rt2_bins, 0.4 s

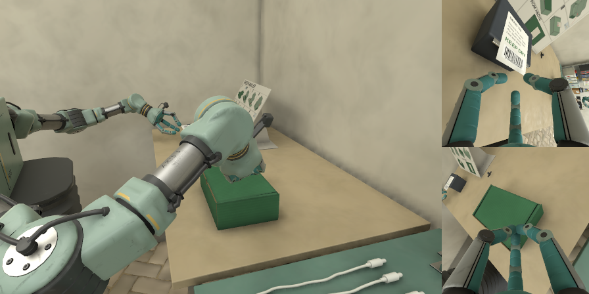R 605 -325 169, 51 55 -66, -9 -73 -68, 0, tips 0 -6 146, 7 5 147, -7 5 147. L 673 419 77, 66 -56 -50, 38 -32 87, 33, tips 0 25 147, 21 -12 146, -21 -12 146. Base. Camera 295 -828 441, 41 84 -34, 89 -45 -3

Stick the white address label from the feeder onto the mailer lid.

0 128 128 128 128 128 128 254 128 128 128 128 128 128 128 128 128 150 133 130 128 128 128 195 128 128 128 128 128 128 128 128 128 128 128 128
